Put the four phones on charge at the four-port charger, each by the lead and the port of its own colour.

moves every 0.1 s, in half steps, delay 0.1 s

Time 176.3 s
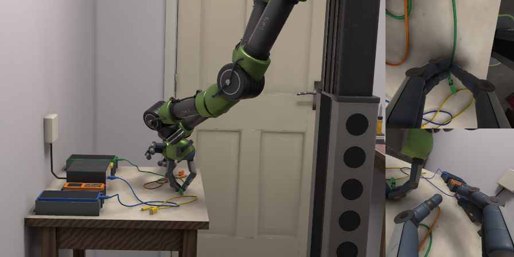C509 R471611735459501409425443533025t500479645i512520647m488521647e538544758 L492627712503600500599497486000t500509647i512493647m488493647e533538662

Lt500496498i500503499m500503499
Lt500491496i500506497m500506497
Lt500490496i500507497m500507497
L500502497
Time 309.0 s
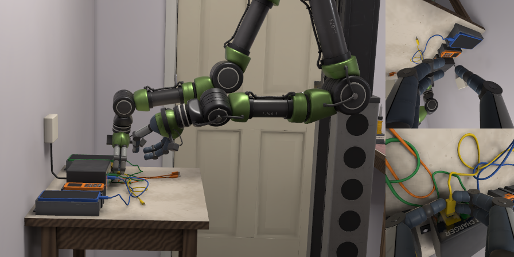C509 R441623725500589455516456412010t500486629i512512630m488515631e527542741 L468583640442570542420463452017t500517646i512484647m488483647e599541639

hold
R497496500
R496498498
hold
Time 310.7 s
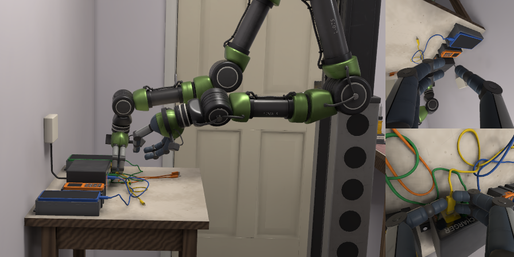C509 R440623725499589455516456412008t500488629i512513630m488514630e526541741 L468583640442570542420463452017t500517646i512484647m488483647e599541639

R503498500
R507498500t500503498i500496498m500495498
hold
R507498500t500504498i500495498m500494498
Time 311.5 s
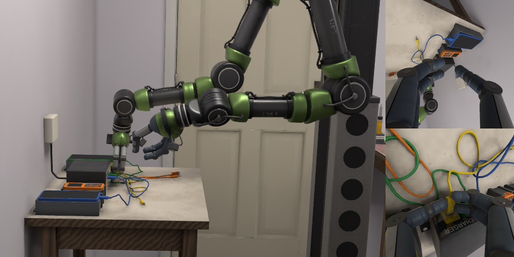C509 R441622725498589455515456412007t500488628i512512630m488513631e528542741 L468583640442570542420463452017t500517646i512484647m488483647e599541639

hold
R503500500494500499500
R503498500489500498500
R501498502482502499500
R500498500476502498500
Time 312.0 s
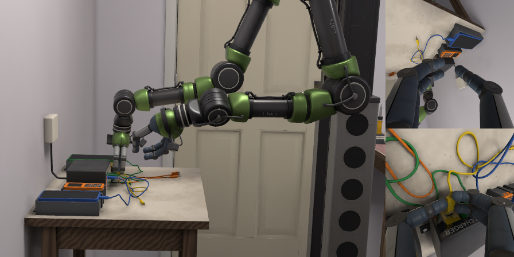C509 R441623725499588453515453413007t500488628i512512630m488513631e528542741 L467583640442570542420463452017t500517646i512484647m488483647e599541639

R500498500474502499500
R500498500479502498500
R500498500
R500498500494500499500
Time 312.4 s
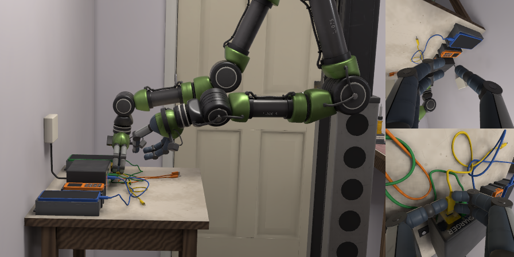C509 R441622725499581441514442420007t500488628i512512630m488513631e526541743 L468583640442570542420463452017t500517646i512484647m488483647e599541639

hold
hold
hold
R500500500
R498500501m500495496
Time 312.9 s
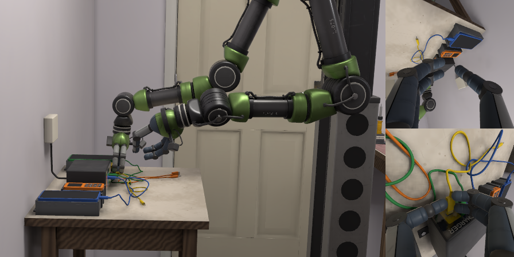C509 R441622725500579439513440421007t500488628i512512630m488513631e526541744 L468583640442570542420463452017t500517646i512484647m488483647e599541639

R497500500
R496500501m500494496
Rt500504499
Rt500504498i500496498m500493496
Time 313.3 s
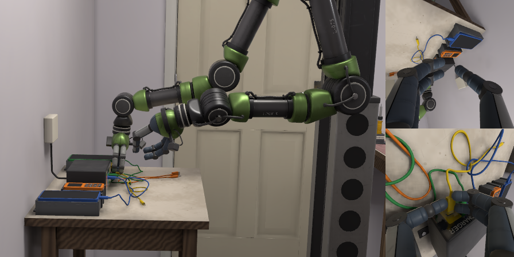C509 R440623725500579439513440421007t500488628i512512630m488514631e525541744 L468583640442570542420463452017t500517646i512484647m488483647e599541639

Rt500504498
Rt500504498m500492495
hold
hold
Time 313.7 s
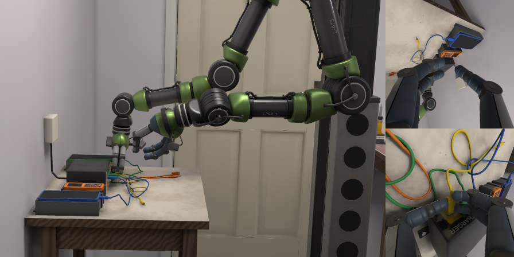C509 R440623725500579439513440421007t500489628i512512630m488514631e525541744 L468583640442570542420463452017t500517646i512484647m488483647e599541639

R496496501497500500500
R493496500
R490494500496500498500
R490494500
R490494500
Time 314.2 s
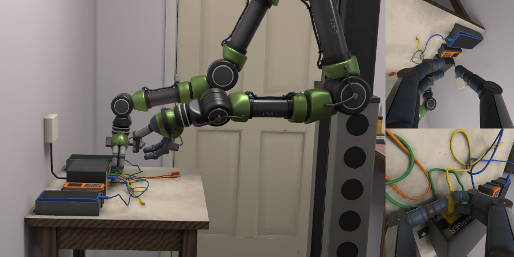C509 R440623724501578438513438422007t500489628i512512631m488514631e524540744 L468583640442570542420463452017t500517646i512484647m488483647e599541639

hold
R490494500500500500500
hold
hold
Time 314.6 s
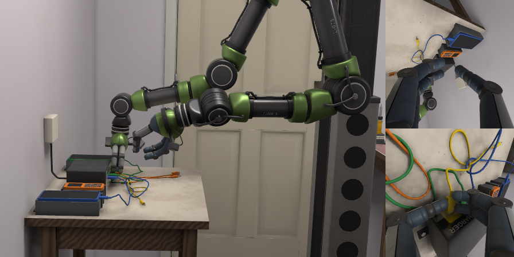C509 R440622724501578438512438423007t500489628i512512631m488514631e523540744 L468583640442570542420463452017t500517646i512484647m488483647e599541639

hold
hold
R487494499498502501500
R486494501498504501500
R483494500
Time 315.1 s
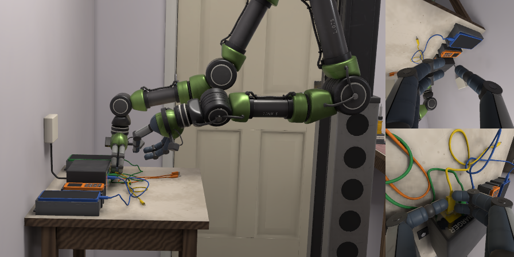C509 R440622724501578437512438423007t500489628i512512631m488514631e523540744 L468583640442570542420463452017t500517646i512484647m488483647e599541639

R484494502500504503500
hold
hold
hold
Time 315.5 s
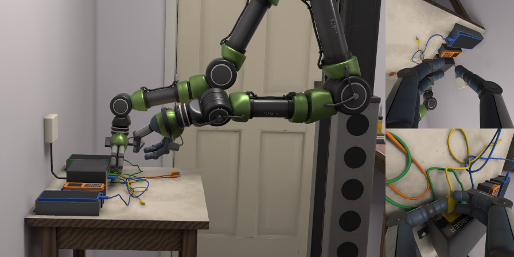C509 R439623724500578437511437423007t500489628i512512631m488514631e522540744 L468583640442570542420463452017t500517646i512484647m488483647e599541639

R490496500t500503499i500495496
R496496501
R500496500500500500500
R504498499
hold
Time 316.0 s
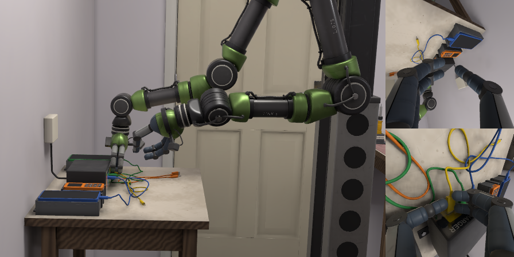C509 R440622724500578437511437423007t500489628i512512631m488514631e523540744 L468583640442570542420463452017t500517646i512484647m488483647e599541639

hold
hold
Rt500502500i500497498m500494496
R500498500t500500501i500499500m500496497
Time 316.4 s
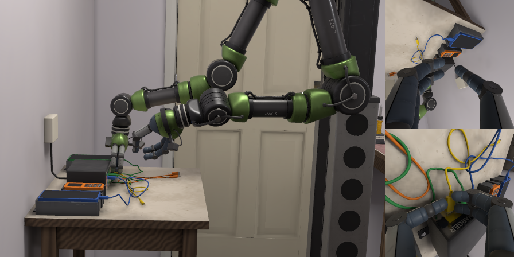C509 R440622724500578437511437423007t500488628i512511630m488513631e524540744 L467583640442570542420463452017t500517646i512484647m488483647e599541639

Rm500497498
Ri500499500
R503500500i500500499m500497498
R506500498
